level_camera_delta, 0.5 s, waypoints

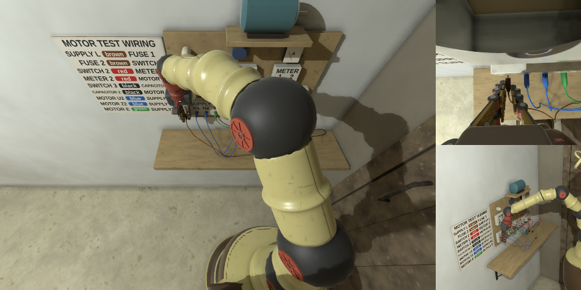R -144 560 570, 0 97 25, 100 0 0, 12. Base. Camera 742, 0 81 59, 100 0 0

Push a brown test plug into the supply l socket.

R499498516501500500488 B500500500
